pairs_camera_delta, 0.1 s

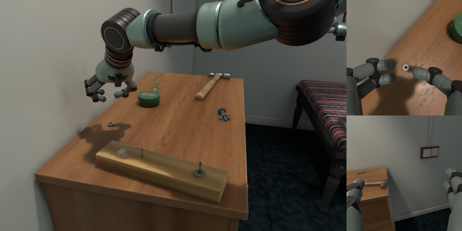R 560 -357 1055, -90 -14 42, 44 -40 80, 126, tips 0 -75 146, 12 74 147, -12 74 147. L -175 -50 701, -33 52 79, 90 -8 42, 23, tips 0 21 130, 12 -20 131, -12 -19 130. Camera 1311, 1 -90 -44

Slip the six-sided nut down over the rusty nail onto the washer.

R: position x=+0 y=+0 z=+0 | L: position x=-6 y=-4 z=+8 rotation rx=+0.1 ry=+2.5 rz=+3.9 grip=+1 thumb thumb_x=+0 thumb_y=+0 thumb_z=+0 index index_x=+0 index_y=+0 index_z=+0 middle middle_x=+0 middle_y=+0 middle_z=+0
